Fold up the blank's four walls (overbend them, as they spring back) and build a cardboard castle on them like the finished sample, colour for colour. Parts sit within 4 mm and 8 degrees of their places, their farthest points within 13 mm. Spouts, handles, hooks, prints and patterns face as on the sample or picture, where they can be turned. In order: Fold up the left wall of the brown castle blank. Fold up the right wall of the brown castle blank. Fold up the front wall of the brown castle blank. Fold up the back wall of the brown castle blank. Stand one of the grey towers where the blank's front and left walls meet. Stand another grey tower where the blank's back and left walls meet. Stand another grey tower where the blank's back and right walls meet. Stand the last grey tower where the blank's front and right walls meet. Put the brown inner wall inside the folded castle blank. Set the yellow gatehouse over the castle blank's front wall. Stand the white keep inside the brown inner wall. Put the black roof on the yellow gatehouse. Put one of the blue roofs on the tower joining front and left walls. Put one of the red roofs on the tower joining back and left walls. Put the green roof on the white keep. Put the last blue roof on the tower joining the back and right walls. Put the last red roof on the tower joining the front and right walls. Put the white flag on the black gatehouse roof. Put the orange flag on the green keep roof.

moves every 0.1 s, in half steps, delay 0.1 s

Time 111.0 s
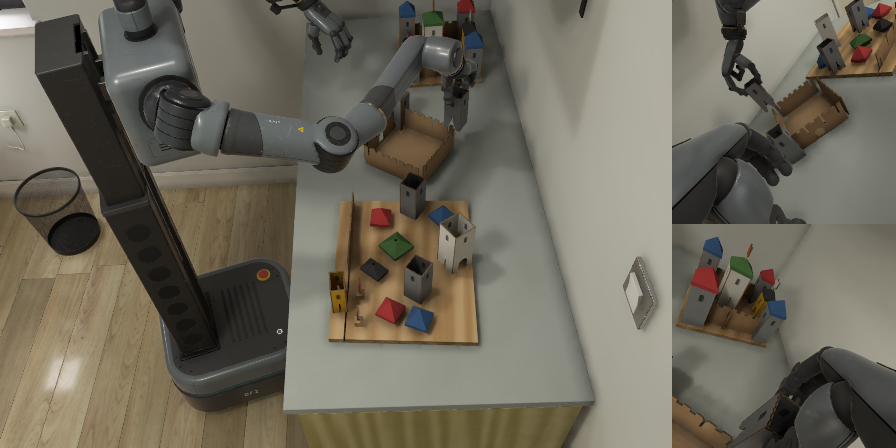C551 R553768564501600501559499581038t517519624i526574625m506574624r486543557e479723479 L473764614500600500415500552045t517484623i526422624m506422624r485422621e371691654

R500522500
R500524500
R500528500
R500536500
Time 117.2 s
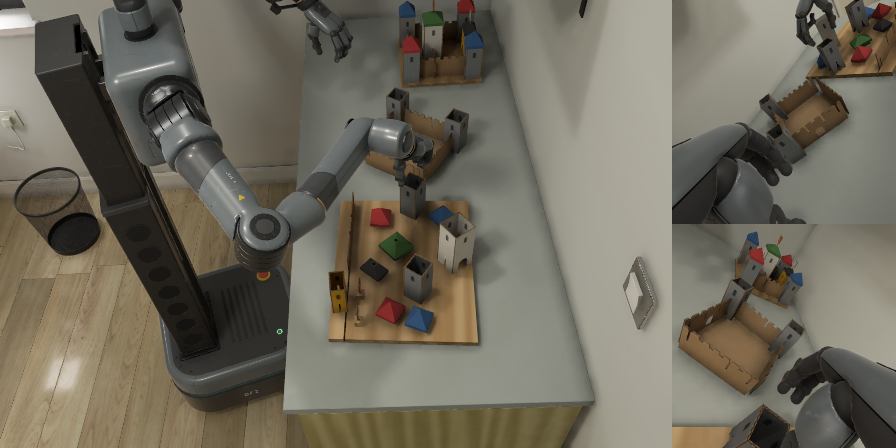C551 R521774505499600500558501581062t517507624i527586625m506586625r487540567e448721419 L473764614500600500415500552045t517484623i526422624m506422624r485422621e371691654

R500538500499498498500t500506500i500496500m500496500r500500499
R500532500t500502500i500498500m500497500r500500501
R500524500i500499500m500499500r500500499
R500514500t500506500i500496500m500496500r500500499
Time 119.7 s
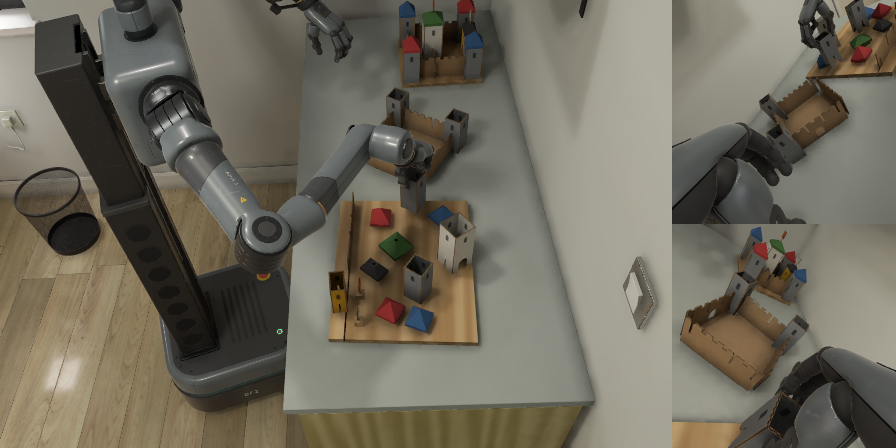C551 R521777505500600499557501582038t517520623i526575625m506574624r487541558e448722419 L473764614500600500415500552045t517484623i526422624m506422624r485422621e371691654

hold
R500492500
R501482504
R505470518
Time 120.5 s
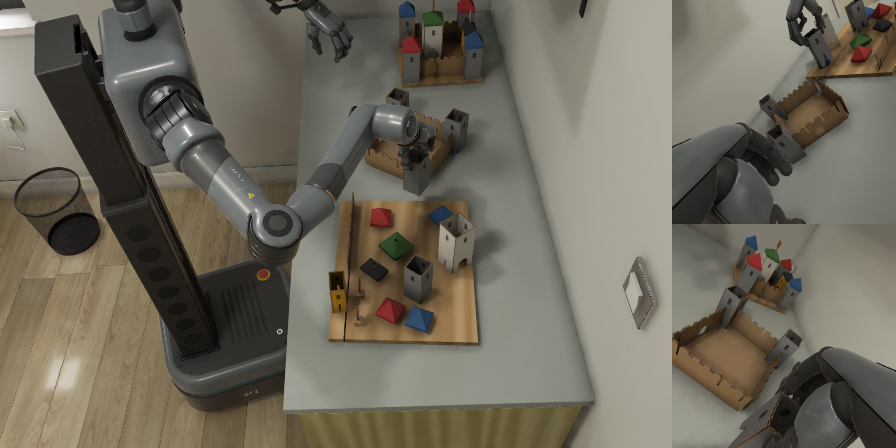C551 R524767516500600499557501582038t517520623i526575625m506574624r487542556e456723426 L473764613500600500415500552045t517484623i526422624m506422624r485422621e371691654

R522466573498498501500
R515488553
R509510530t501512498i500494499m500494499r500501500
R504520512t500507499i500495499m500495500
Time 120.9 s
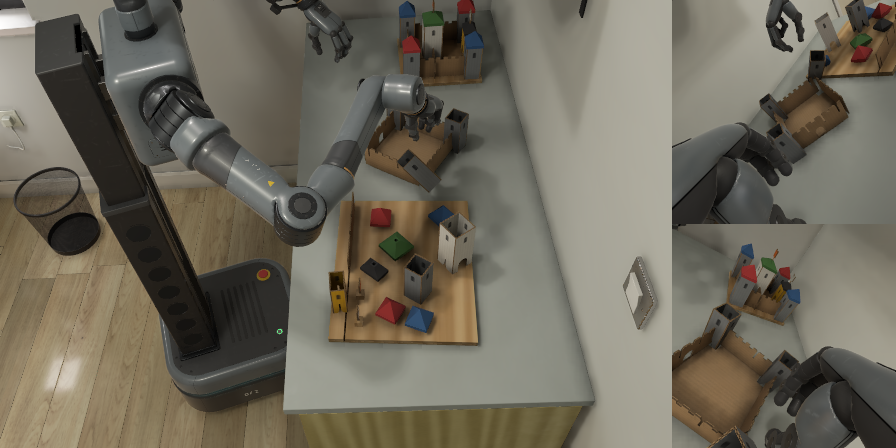C551 R528763528499600498557502582022t518530622i526569624m506569623r487542556e464725435 L473764614500600500415500552045t517484623i526422624m506422624r485422621e371691654

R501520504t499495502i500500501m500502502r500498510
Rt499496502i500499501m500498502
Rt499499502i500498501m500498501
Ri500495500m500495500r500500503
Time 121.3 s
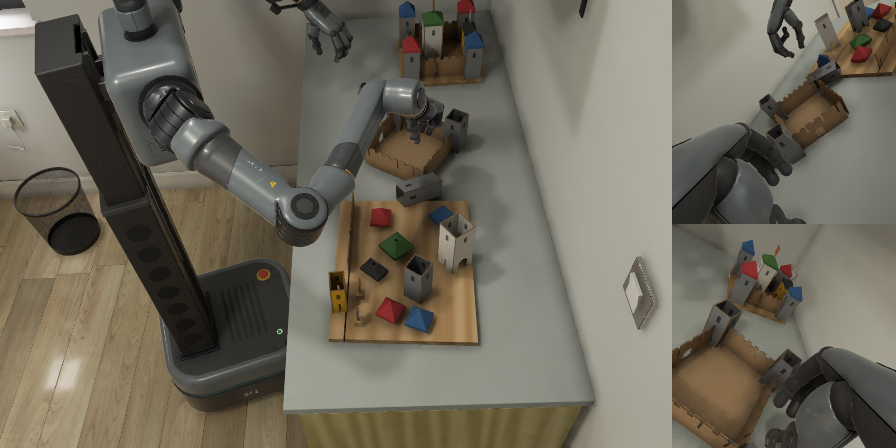C551 R529767529499600498557502582020t517530624i525566625m506566625r487540566e464726436 L473764613500600500415500552045t517484623i526422624m506422624r485422621e371691654

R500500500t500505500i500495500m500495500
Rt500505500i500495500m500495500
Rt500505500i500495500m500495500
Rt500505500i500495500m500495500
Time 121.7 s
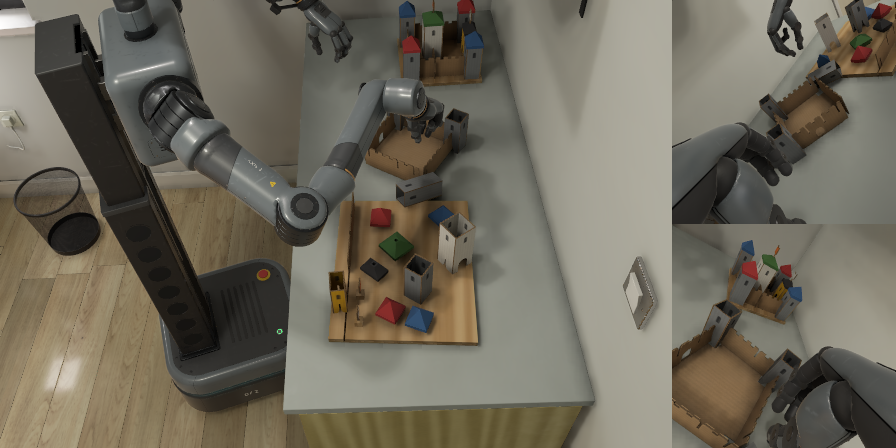C551 R529767528499600498557502582010t517534624i525561625m506560625r487540567e464727436 L473764613500600500415500552045t517484623i526422624m506422624r485422621e371691654

Rt500505500i499495500m500495500
Rt500505500i499495500m500495500
R499502498499496498500t500493500i501506500m500506500
R495506496498490494500t500485500i501513500m500513500
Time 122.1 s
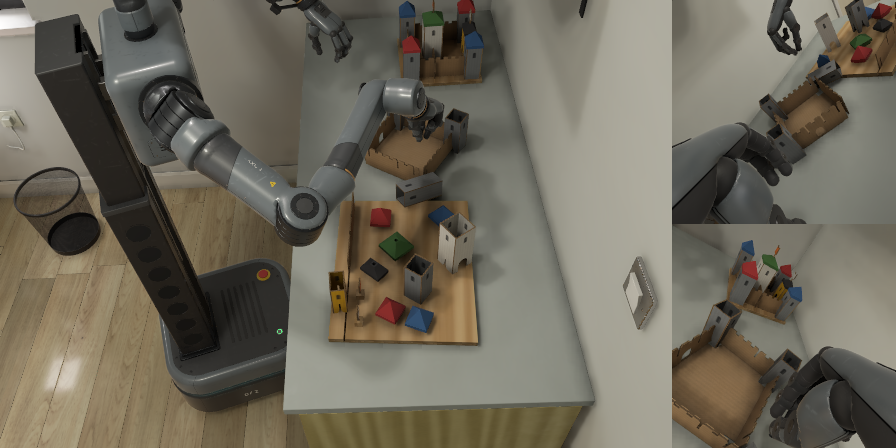C551 R529767529499600498556502583000t517540624i524555625m506555625r487540567e464727436 L473764614500600500415500552045t517484623i526422624m506422624r485422621e371691654

R491512491499484488500t500481500i501515500m500518500
R489518488499476484500t500481500i502518500m500518500
R487520485499470481500t500482500i502518500m500518500
R487522485499468481500
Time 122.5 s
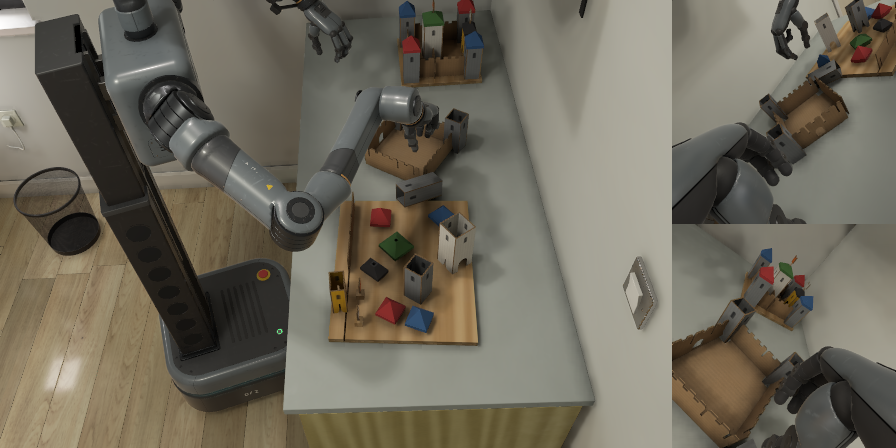C551 R527769527509600498544498590041t517518624i526575625m506576625r487540567e462727434 L473764614500600500415500552045t517484623i526422624m506422624r485422621e371691654

R487524482497468482500
R487524485496468481500
R487522485496470481500
R487522485496470481500
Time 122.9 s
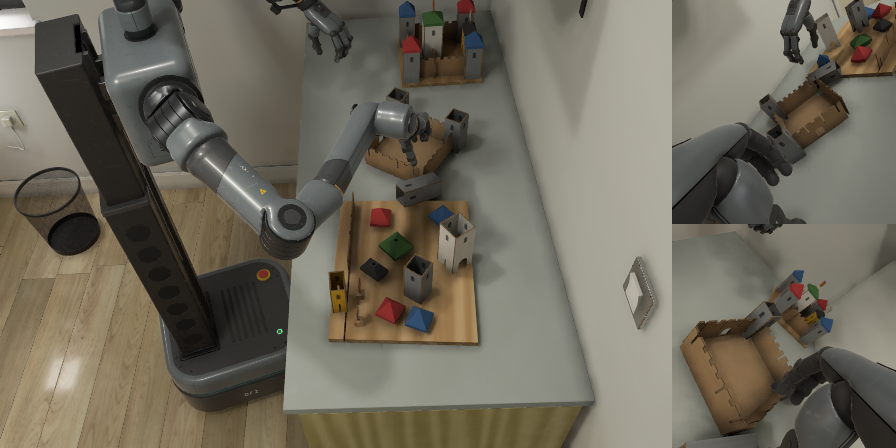C551 R525774523523597500521495598059t517509624i527585625m506585625r487540567e458726429 L473764613500600500415500552045t517484623i526422624m506422624r485422621e371691654

R487522485495470479500
R487524485493470480500
R489522484492470481500
R487524485491470480500
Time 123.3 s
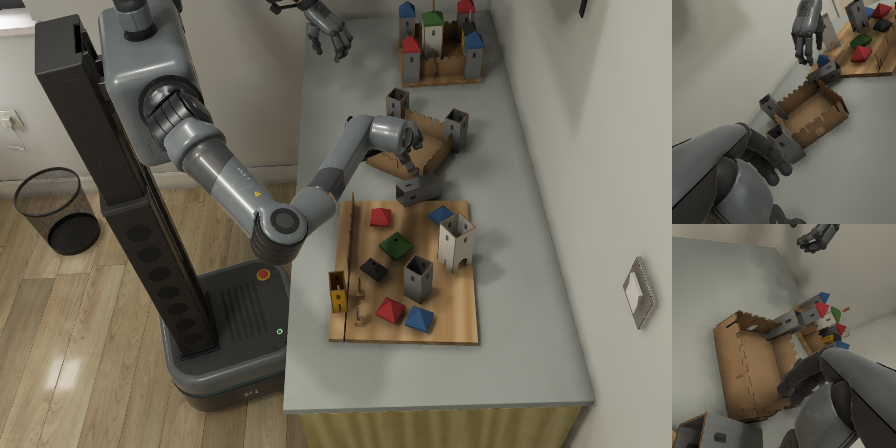C551 R522780520539592503495499600060t517509624i527585625m506585625r487540567e454724424 L473764613500600500415500552045t517484623i526422624m506422624r485422621e371691654

R487524485491470480500
R487524485490472478500
R489522484490472478500
R487524485488472479500
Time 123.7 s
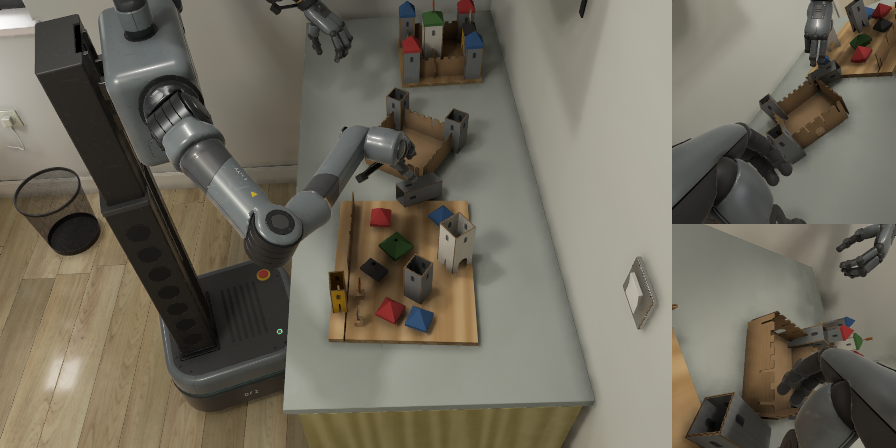C551 R520784517551586505477508597060t517509624i527585625m506585625r487540567e452722422 L473764614500600500415500552045t517484623i526422624m506422624r485422621e371691654

R489524484488472479500
R489526484489474481500
R491524487491480484500
R494524495496488491500
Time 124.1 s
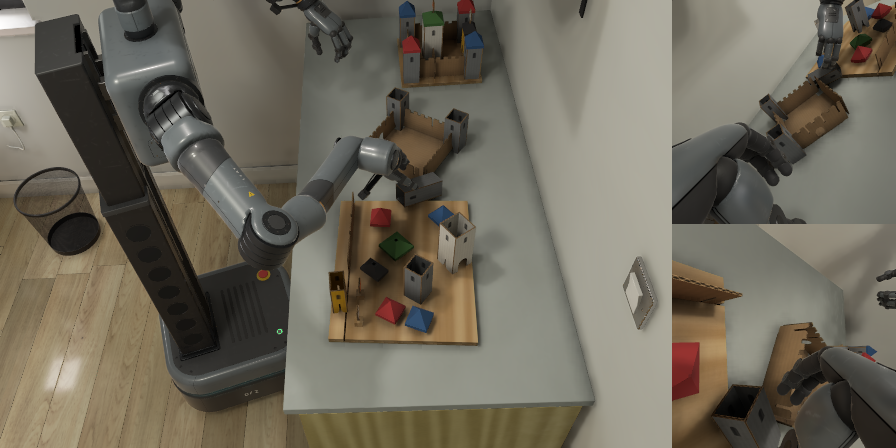C551 R518789514561578510460520589060t517509624i527585625m506585625r487540567e451721420 L473764614500600500415500552045t517484623i526422624m506422624r485422621e371691654

R498516497
R499508498499498498500
hold
hold
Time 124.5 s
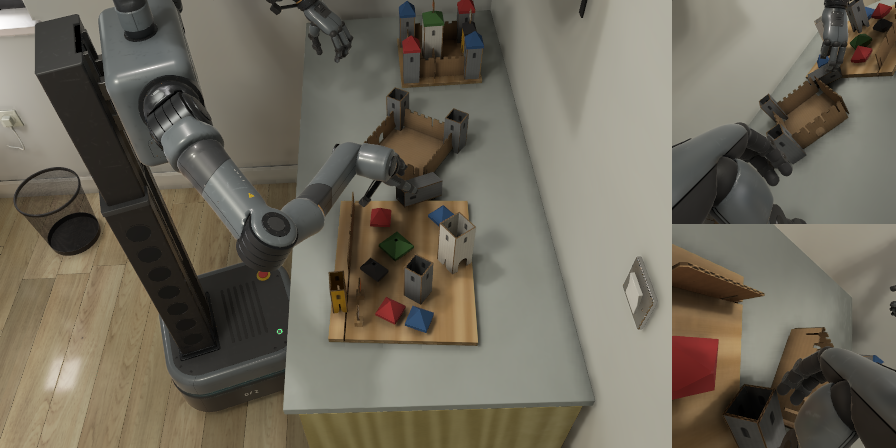C551 R518792513563577511457523587060t517509624i527585625m506585625r487540567e450721420 L473764614500600500415500552045t517484623i526422624m506422624r485422621e371691654

hold
R500506500501502502500
R500512500t500499500
R500522500503500500500t500503500i500498500m500498500r500500499
R498530501503500500500t500500499i500499500m500499500r500500499
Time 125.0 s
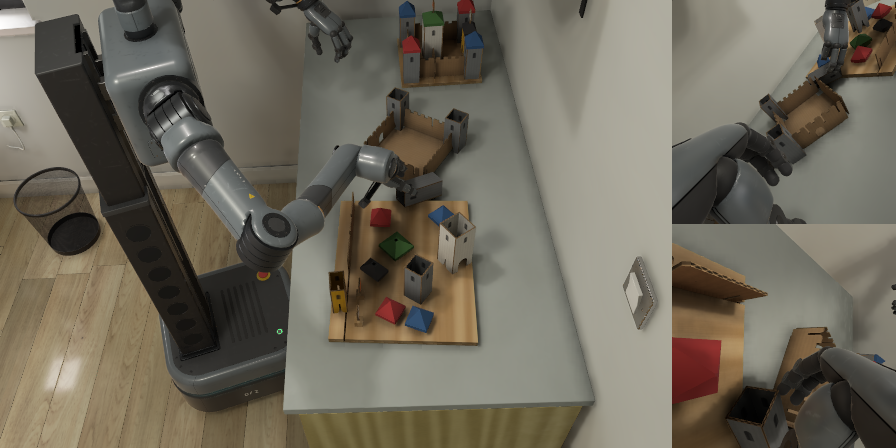C551 R518793513563577511457522588060t517508624i527585625m506585625r487540567e450722420 L473764614500600500415500552045t517484623i526422624m506422624r485422621e371691654

R498532501t500503500i500498500m500498500
R500530500t500501500i500498500m500497500r500500501
R500526500t500502500i500499500m500499500r500500501
R500518500t500506500i500497500m500497500r500500499
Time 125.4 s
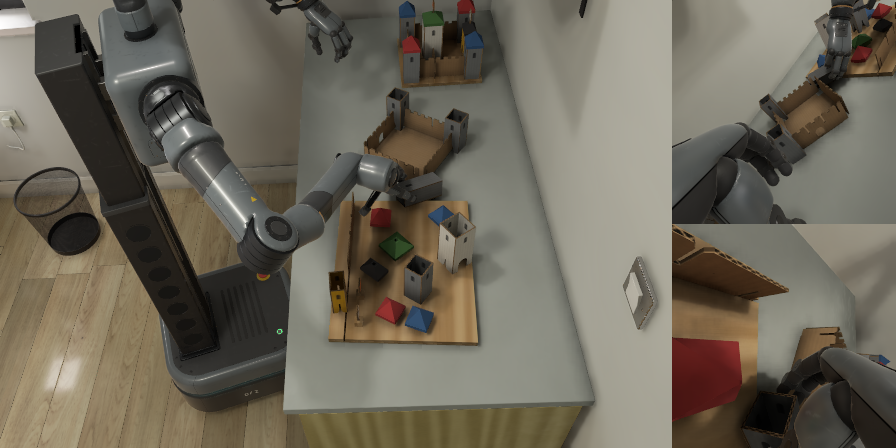C551 R517801513563577512457521588055t517511624i527582625m506582625r487540567e450726422 L473764614500600500415500552045t517484623i526422624m506422624r485422621e371691654

R500508500t500501500i500499500m500499500r500500499
Rt500505500i500496500m500496500
Rt500498500i500500499m500501500r500500501
Ri500501500m500501500
hold
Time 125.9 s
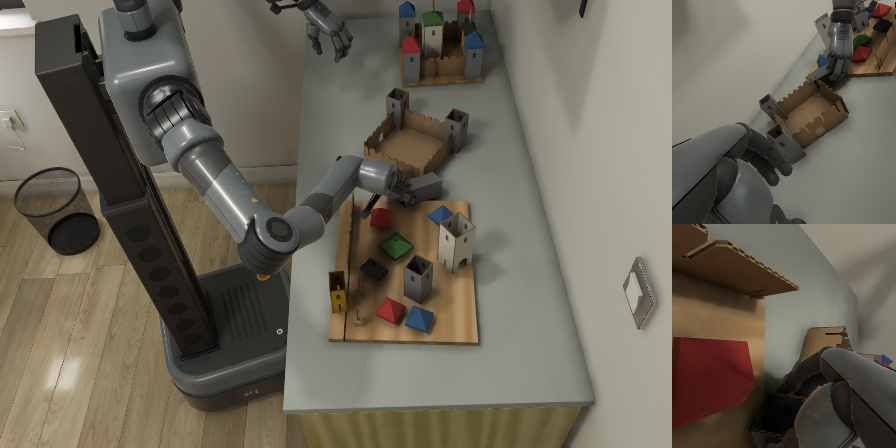C551 R517802513563577512457521588049t517514624i527580624m506580625r487540566e449727422 L473764614500600500415500552045t517484623i526422624m506422624r485422621e371691654

Rt500503500i500497500m500497500
Rt500505500i500495500m500495500
Ri500495500m500495500
Rt500505500i500495500m500495500
Rt500499500i500495500m500499500
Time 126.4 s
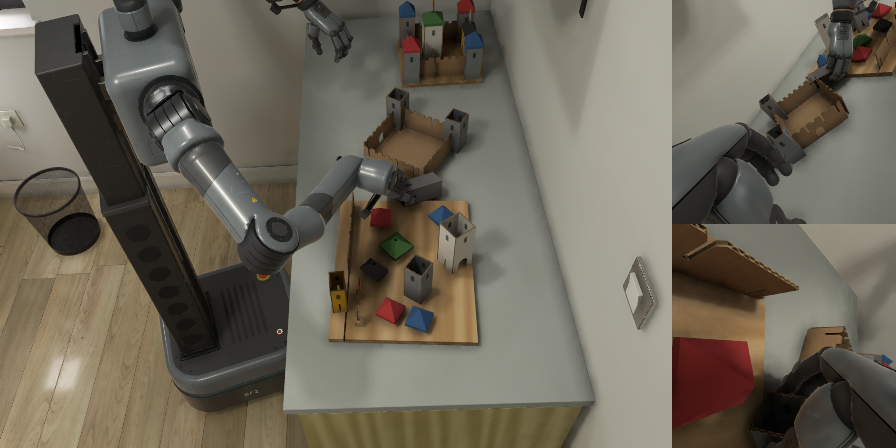C551 R517802513563577512457521588043t517516624i526576625m506576625r487540567e449727422 L473764614500600500415500552045t517484623i526422624m506422624r485422621e371691654

Rt500503500i500499500m500499500
Rt501508499i500498500m500497499r500500498
Rt501515497i500496499m500494498r500500497
R500498500i500495499
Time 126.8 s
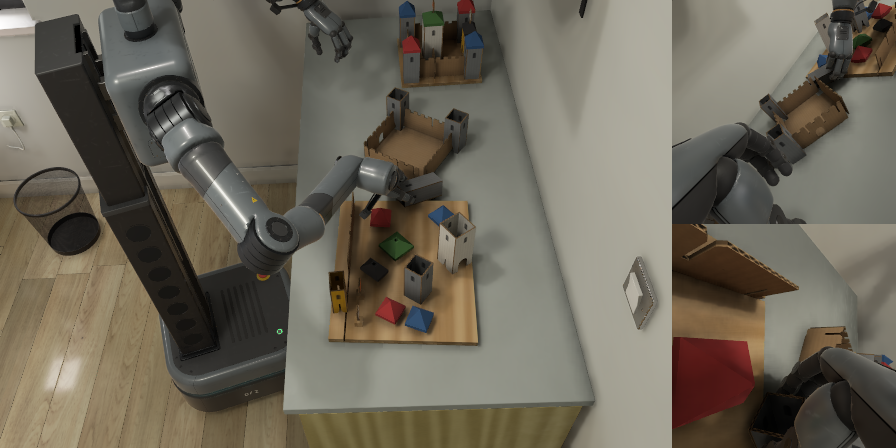C551 R517802513563577512457521588041t517518624i526576625m506576625r487540565e449727422 L473764613500600500415500552045t517484623i526422624m506422624r485422621e371691654

R499494498t501513498i499492499m500492498r500500497
R500488497r500500497
R502480496r500500497
R504472495r500500497
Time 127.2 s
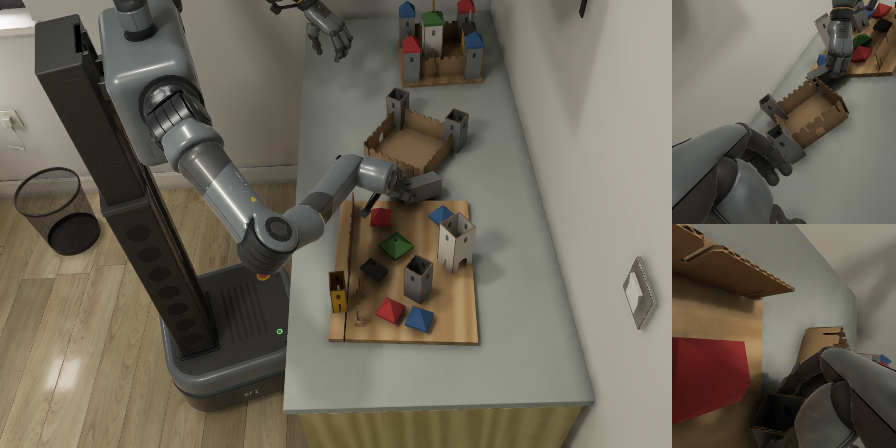C551 R518800513563577512457521588038t517519623i526574625m506574624r487540562e449726422 L473764613500600500415500552045t517484623i526422624m506422624r485422621e371691654

R501476494
R500484497r500501497
R500492497
hold
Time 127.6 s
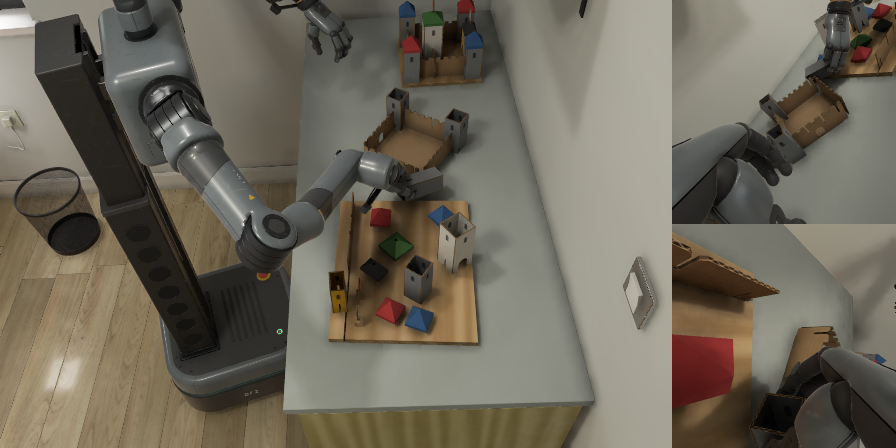C551 R518796512563577512457521588038t517519623i526574625m506574624r487541558e450723420 L473764613500600500415500552045t517484623i526422624m506422624r485422621e371691654

Rt500512498r500501499
hold
R500498500
R500490500
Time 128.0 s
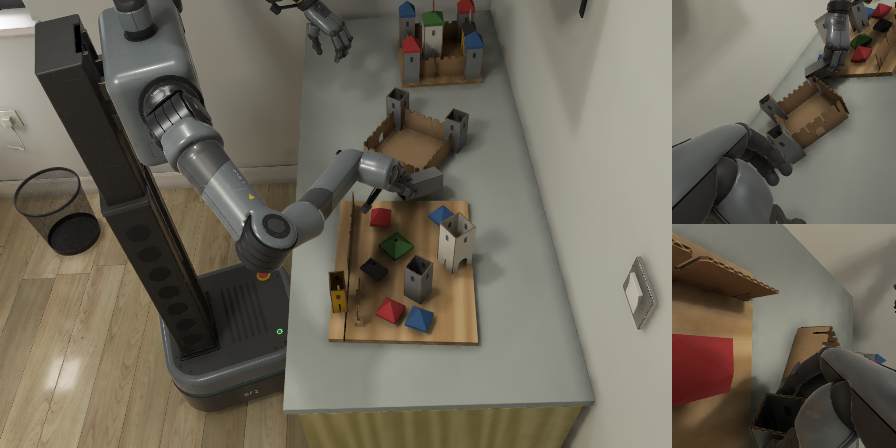C551 R518796512563577512457521588038t516519623i526574625m506574624r487542557e449723420 L473764613500600500415500552045t517484623i526422624m506422624r485422621e371691654

R501478502
R501460502501504504500
R502446503504508509500
R505446507509514516500
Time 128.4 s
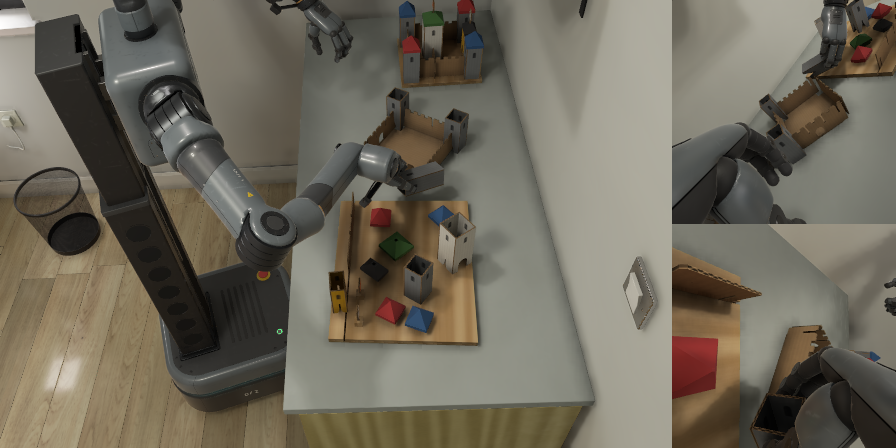C551 R518788512561579511459519589038t516519623i526574625m506574624r487542557e450719419 L473764613500600500415500552045t517484623i526422624m506422624r485422621e371691654

R507450510510520522500
R510462510513522525500
R511476509513522525500
R512480511513522525500
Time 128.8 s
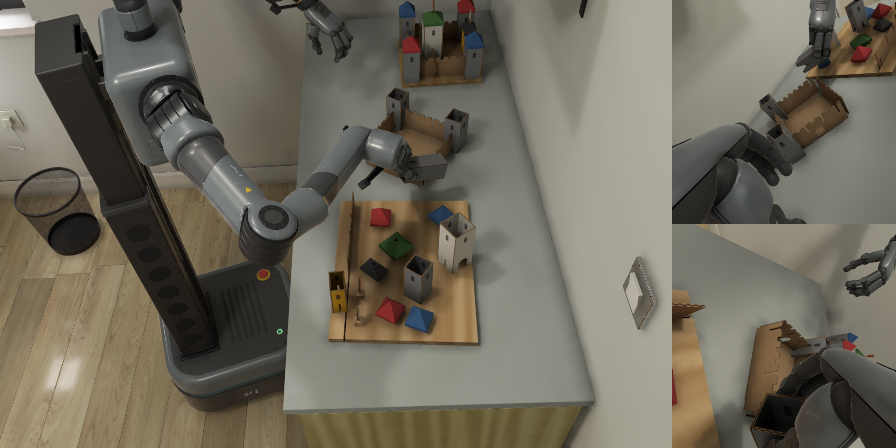C551 R520780514548587510472504596038t516519623i526574625m506574624r487542557e452716420 L473764614500600500415500552045t517484623i526422624m506422624r485422621e371691654

R510484510513522525500
R510484510513522525500
R510484510513522525500
R510484510513522525500t502512498m500494499r500501499
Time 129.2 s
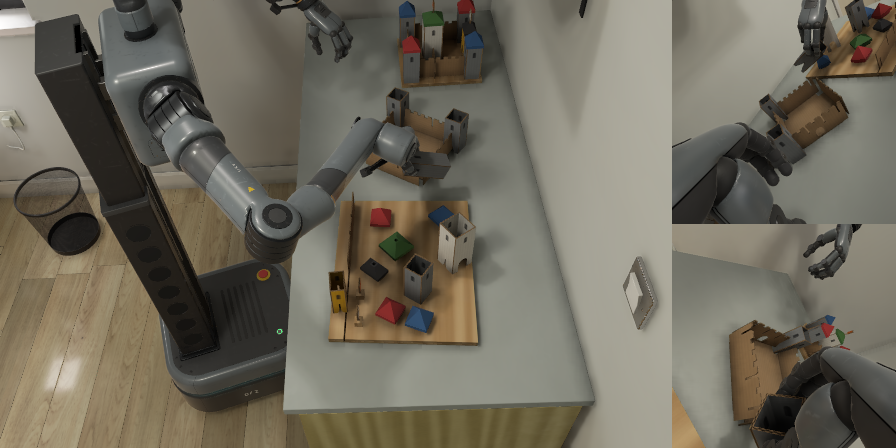C551 R521777517533594512489491599038t516519623i526574625m506574624r487542557e454717422 L473764613500600500415500552045t517484623i526422624m506422624r485422621e371691654

R511484509511522526500
R511484509509520528500
R511486509509520528500
R511484509509520528500
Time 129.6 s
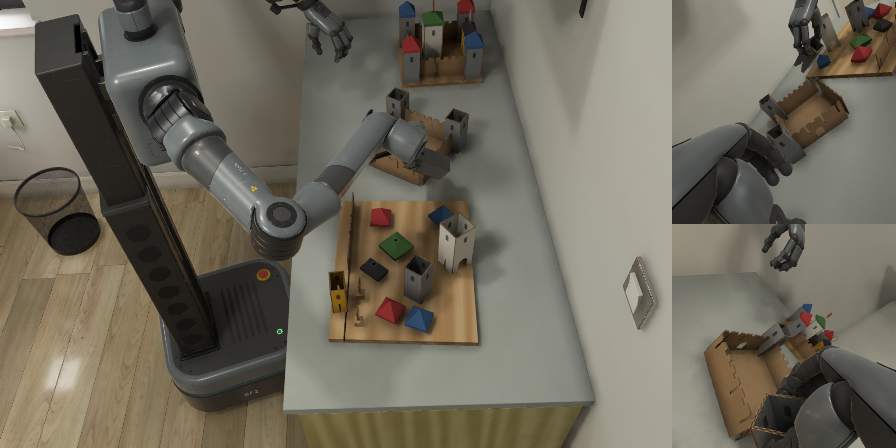C551 R523774519518597515505484599038t517519623i526574625m506574625r486543556e455718423 L473764613500600500415500552045t517484623i526422624m506422624r485422621e371691654

R511484509509518528500
R511486509509518530500
R511486509507518531500
R511486509507516531500
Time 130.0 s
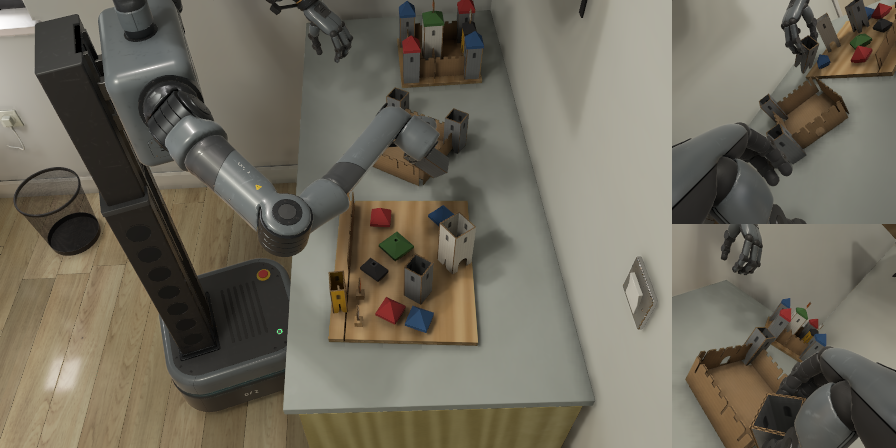C551 R525771521499598521523480595038t517519623i526574625m506574625r486543556e458719426 L473764613500600500415500552045t517484623i526422624m506422624r485422621e371691654

R511486509506516530500
R511486509505516531500
R511486509506514533500
R513486508506512533500
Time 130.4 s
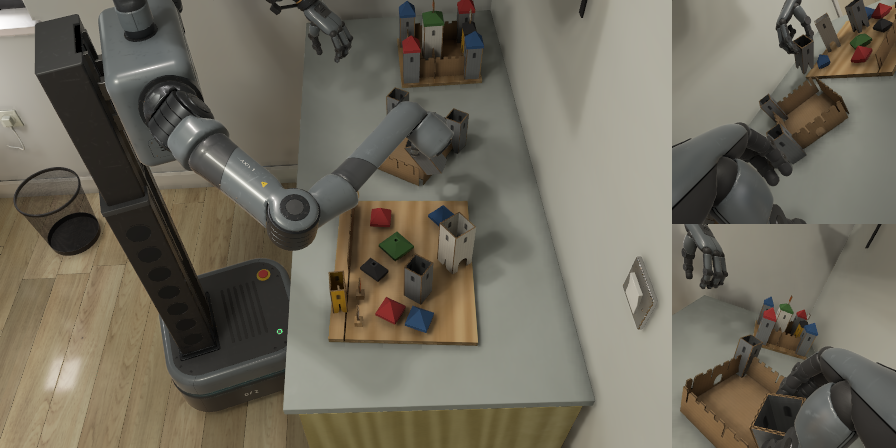C551 R527768523479594527538483591038t517519623i526574625m506574625r486543556e461720430 L473764613500600500415500552045t517484623i526422624m506422624r485422621e371691654

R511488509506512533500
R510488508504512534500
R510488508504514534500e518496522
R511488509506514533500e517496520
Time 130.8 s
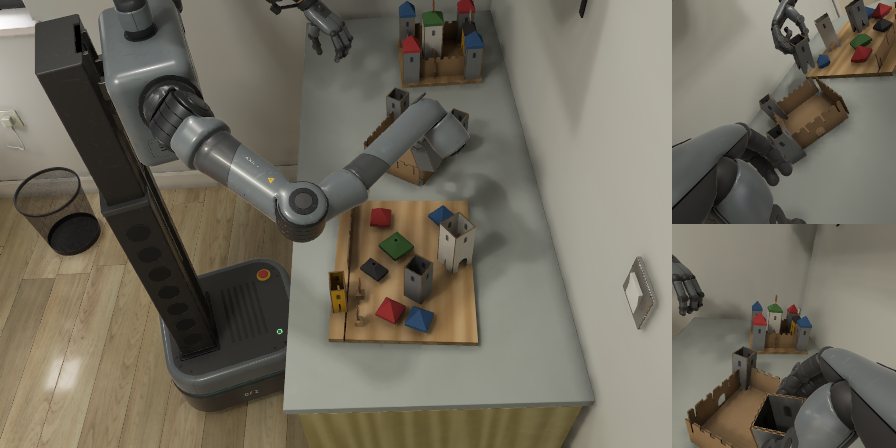C551 R528765525459585533550490586038t517519623i526574625m506574625r486543556e465721435 L473764614500600500415500552045t517484623i526422624m506422624r485422621e371691654

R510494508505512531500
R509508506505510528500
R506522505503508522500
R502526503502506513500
